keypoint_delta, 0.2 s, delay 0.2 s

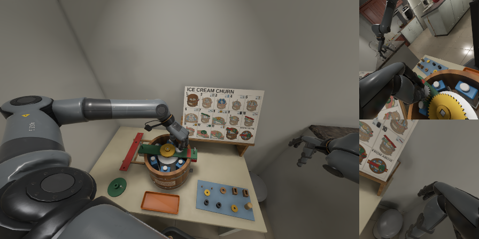R 535 483 299, 0 100 0, 39 0 92, 89, tips 17 -6 123, 28 99 125, 6 99 125, -13 40 67. L -2 498 349, 2 100 -1, -90 2 44, 1, tips 16 -37 124, 24 -58 126, 6 -51 123, -14 -42 56. Base. Camera 747, 0 67 74, 100 0 0

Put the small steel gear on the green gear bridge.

R500500500499500495502500503t500499500i500499500m500500500r500500499 L499505501504500498496501502t505484495i499515495m500501500r500500500 B500500500
